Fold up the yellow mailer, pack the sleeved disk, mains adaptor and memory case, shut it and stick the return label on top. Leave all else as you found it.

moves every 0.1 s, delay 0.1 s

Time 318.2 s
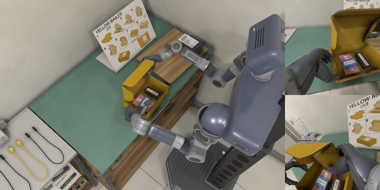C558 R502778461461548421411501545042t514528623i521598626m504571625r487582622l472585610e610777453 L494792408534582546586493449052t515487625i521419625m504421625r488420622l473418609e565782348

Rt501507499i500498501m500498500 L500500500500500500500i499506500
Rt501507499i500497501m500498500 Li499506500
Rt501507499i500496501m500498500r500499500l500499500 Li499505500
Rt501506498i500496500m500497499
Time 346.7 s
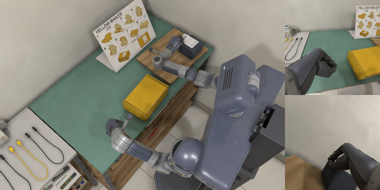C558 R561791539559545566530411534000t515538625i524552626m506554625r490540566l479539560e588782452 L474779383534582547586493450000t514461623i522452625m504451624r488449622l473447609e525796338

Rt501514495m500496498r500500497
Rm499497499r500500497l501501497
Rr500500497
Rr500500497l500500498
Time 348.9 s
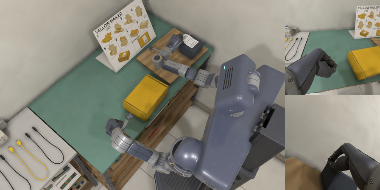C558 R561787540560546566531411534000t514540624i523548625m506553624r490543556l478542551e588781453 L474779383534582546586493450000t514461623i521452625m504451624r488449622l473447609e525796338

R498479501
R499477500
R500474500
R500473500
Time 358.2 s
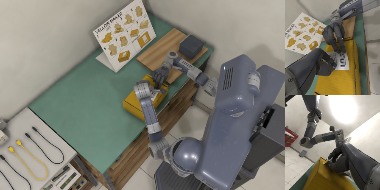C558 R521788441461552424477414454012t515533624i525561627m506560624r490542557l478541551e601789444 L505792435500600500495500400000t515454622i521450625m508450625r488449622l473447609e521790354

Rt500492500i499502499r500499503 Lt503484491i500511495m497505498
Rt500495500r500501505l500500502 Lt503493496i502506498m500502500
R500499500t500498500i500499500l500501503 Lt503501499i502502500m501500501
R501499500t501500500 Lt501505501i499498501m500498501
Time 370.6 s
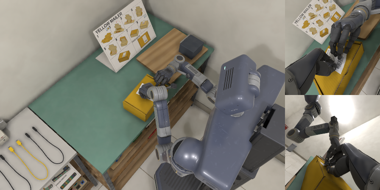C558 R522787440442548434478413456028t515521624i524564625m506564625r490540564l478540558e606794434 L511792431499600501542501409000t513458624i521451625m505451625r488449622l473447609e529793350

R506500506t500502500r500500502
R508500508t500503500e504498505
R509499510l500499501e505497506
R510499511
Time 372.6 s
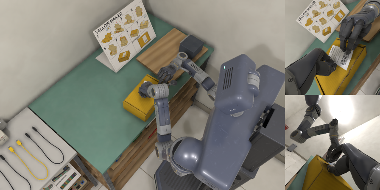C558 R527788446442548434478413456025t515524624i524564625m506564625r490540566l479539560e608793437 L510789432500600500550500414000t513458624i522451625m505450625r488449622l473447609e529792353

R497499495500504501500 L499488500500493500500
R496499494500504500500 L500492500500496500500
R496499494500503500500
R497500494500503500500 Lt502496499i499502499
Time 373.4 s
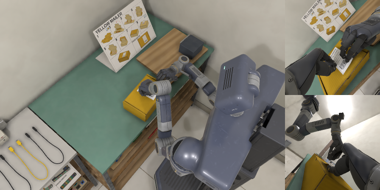C558 R523787442436548440474413458025t515524624i524564625m506564625r490540566l479539560e608796429 L510785432500600500557500418000t513459624i521450626m504449625r488449622l473447609e529790357

R497499494500503500500
R498499496500502500500
Li501499500
hold
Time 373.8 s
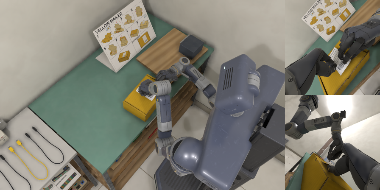C558 R522787441433548443472413459025t515525624i524564625m506564625r490540566l479539560e608797426 L510785432500600500557500418000t513460624i521452625m504450625r488449622l473447609e529790357

Lt501497499
hold
Rt500499501
R501500498 Li500498500
hold
Lt501498499
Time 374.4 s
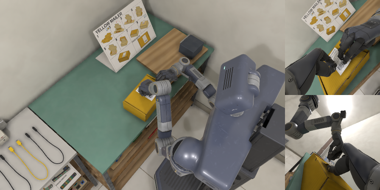C558 R522788441433548443472413459025t515524625i524564625m506564625r490540566l479539560e608797426 L510785432500600500557500418000t513459624i522452625m504450625r488449622l473447609e529790357

hold
hold
L502506504500496500500
Rt500500499 L505513509500492500500
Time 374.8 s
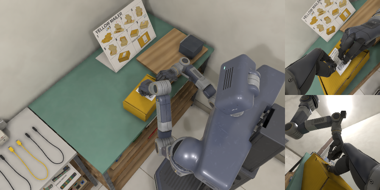C558 R522788441433548443472413459026t515524625i524564625m506564625r490540566l479539560e608797426 L510786432500600500558500419000t513460623i521452625m504450625r488449622l473447609e529790357

L504514507500494500500
L502512503500497500500i501498500
L501510500
L501509499
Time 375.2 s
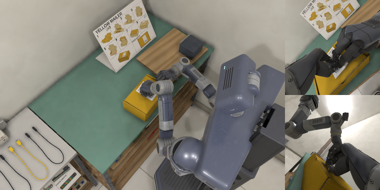C558 R522788441433548443472413459025t515524624i524564625m506564625r490540566l479539560e608797426 L511792435500600499564499423000t513460623i522452625m504450625r488449622l473447609e530790356

hold
Lt501495499i500498500m500501500
Lt502491497i499501499m500502499
Lt502489496i499502498
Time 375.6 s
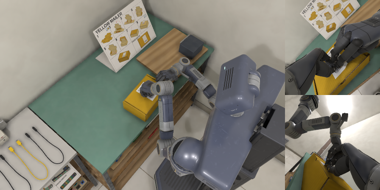C558 R522788441433548443472413459026t515524624i524564625m506564625r490540566l479539560e608797426 L511792436500600500564500423000t513460623i522452625m504451625r488449622l473447609e530791355

R501499500 L500505498
R503499503 Lt503489497
R505499506t501501500
R507499508t501502500
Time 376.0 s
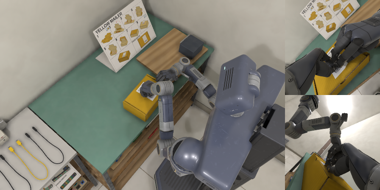C558 R523788441433548443472413459026t515523625i524564625m506564625r490540566l479539560e608797426 L511792435500600500564500423000t513459623i521453625m504451624r488449622l473447609e531791355

R509498509 Li499503498
R509498509
R508499508t500502500
R503500504t500503500 Lt503490497
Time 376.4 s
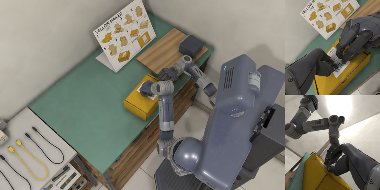C558 R526787445433548443472413459025t515525625i524564625m506564625r490540566l479539560e609797427 L512792436500600500564500423000t513458623i521452625m504451624r488449622l473447609e531791355

Rt500504500
hold
hold
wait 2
R505493504 L505504493
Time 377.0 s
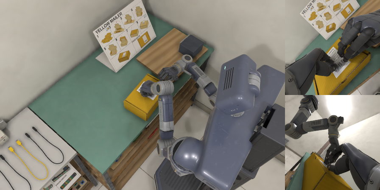C558 R526788446433548443472413459020t516529625i524564625m506564625r490540566l479539560e609796428 L512792436500600501564500423000t513458623i521452625m504450625r488449622l473447609e531791355

R510487510500500499500 L510504489
R513484512501502497500 L507503492
R515483511502503495500e508496507 L499502498
R517483511503506491500e511496506 L488502506
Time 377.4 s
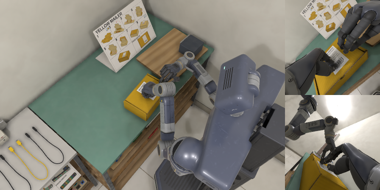C558 R530783450434550444470414459020t516529625i524564625m506564625r490540566l479539560e610796430 L514792434500600500564500423000t512457623i521452625m504450625r488449622l473447609e531792354

R518482512504508488500 L480502512
R518483512505509486500 L476502514t503490497
R519483511506509485500 L476501514
R521484510506510485500 L476502514t503491497i500503499
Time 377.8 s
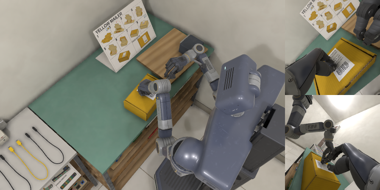C558 R538776455438564455452423458020t515529625i524564625m506564625r490540566l479539560e615794432 L507792438500600500564500423000t513458624i521452625m504450625r488449622l473447609e529789357

R522485509506511486500 L479502515t503492497i500502499m500502499
R523486508506511486500 L489502516
R524487508506511486500 L500502516t503491497
R524488508506511487500 L511502509t504489496i499503498
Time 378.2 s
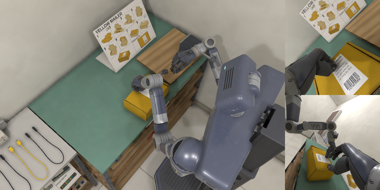C558 R548770460448580471430440462020t515529625i524564625m506564625r490540566l479539560e620791436 L499792445501600500564499423000t512459624i521453625m504450625r488449622l473447609e526785362

R525488507506511487500 L518503499m500502499
R525488506506511487500 L522503490t504490497
R523489505505511488500e518487511 L524503485
R514494503503507492500 L524503483500500500500
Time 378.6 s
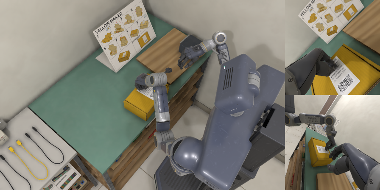C558 R559766465461591486413459471020t515529625i524564625m506564625r490540566l479539560e626787440 L505792447500600500564500423000t512458623i521452625m504450624r488449622l473447609e528786363

R505498500 L524503482
L523504483
L522503487
L521503497
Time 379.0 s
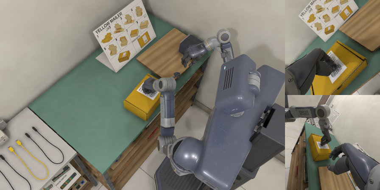C558 R563765466467594491409466476020t515529625i524564625m506564625r490540566l479539560e630785442 L515792440500600501564501423000t512457623i520452625m504450624r488449622l473447609e531789358

L516503507
L504502513
L492502516
L483502516
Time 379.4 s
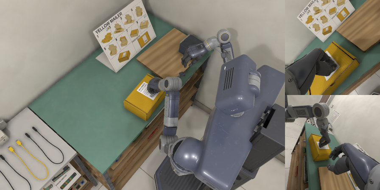C558 R563765466467594491409466476020t515529625i524564625m506564625r490540566l479539560e630785442 L521792442500600500564500423000t512458624i520453625m504450625r488449622l473447609e533788360

L478502515
L476502514
L475502514
L476501514
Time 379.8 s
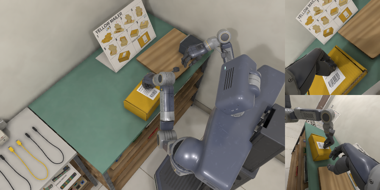C558 R563765466467594491409466476020t515529625i524564625m506564625r490540566l479539560e630785442 L513792449500600500564500423000t512458624i520453625m504450625r488449622l473447609e530785365

L478500513
L485491506
R500499499 L493481497
L497476489t504491497
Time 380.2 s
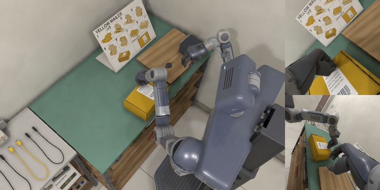C558 R563765466467594491409466476020t515529625i524564625m506564625r490540566l479539560e630785442 L504791455500600499564499423000t512458624i520453625m504450625r488449622l473447609e527781369

L497478481
L494482473
L492486468
L491487465
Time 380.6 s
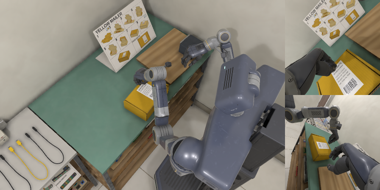C558 R563764466467594491409466476020t515529625i524564625m506564625r490540566l479539560e630785442 L502782447500600500564500423000t512458624i520453625m504450625r488449622l473447609e525781368

L492488467
L495492479t503497499i500499500m500501500
L499497492t503498499i501499500
hold
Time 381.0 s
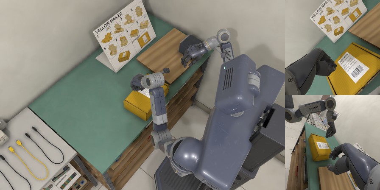C558 R563764466467594491409466476020t515529625i524564625m506564625r490540566l479539560e630785442 L499777435500600500564500423000t512458624i520452625m504450625r488449622l473447609e524784364

Li501498500
Lt502497499
Rt500496500i500504500m500504500 L500499496t502498499i501497501
Rt500488500i500512500m500512500 L500495484501501501500t502507501i502488503m500491502r499490502l498491502
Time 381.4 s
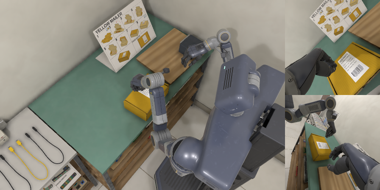C558 R563765466467594491409466476020t515529625i524564625m506564625r490540566l479539560e630785442 L499777435500600500564500423000t512459624i521453625m504450625r488449622l473447609e524784364

Rt500480500i500520500m500520500 L500492471t501525502i502471504m499477502r499477502l498479503
Rt500479500i500520500m500520500 L500490465501502501500t501536501i502463502m500468501r500467500l499468500
L501490464501503501500t500529499i500469499m501476499r501476499l501477499
L501490464501502501500t501516499i498482497m501484498l501486497
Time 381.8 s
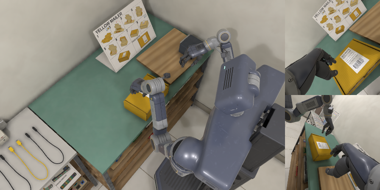C558 R563765466467594491409466476058t515511625i524583626m507583626r490540566l479539560e630785442 L499774425499600502563502422037t514481626i523428629m503429627r487427624l470426612e523786360

L501491466501502501500i498492497m500491498r500492498l501492498
L500493473r500495499l501494498e503503496
L500493481501502500500t500499500i499499499m500497500l501497499e517501506
L500494485e535498515
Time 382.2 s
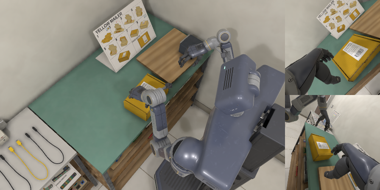C558 R563765466467594491409466476070t515504625i524589626m507589625r490540566l479539560e630785442 L499770411497600504561505421071t515497625i522411626m504412625r488411622l472410609e524789356

L501496484e540496517
L501495480500501501500l500499500e541491518
L500492472500502502500e546484523
L500491467501502501500e548475527
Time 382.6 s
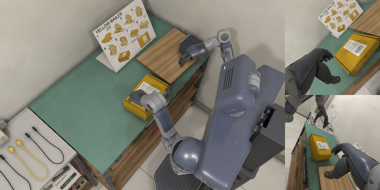C558 R563765466467594491409466476070t515504625i524589626m507589625r490540566l479539560e630785442 L499768404497600505559506419070t515496624i521410625m504410625r488410622l472409608e540787363

L500491465501502501500e543467529
L500490464500502501500e535460531
L500490464500502501500e526452532
L500492471e516458526
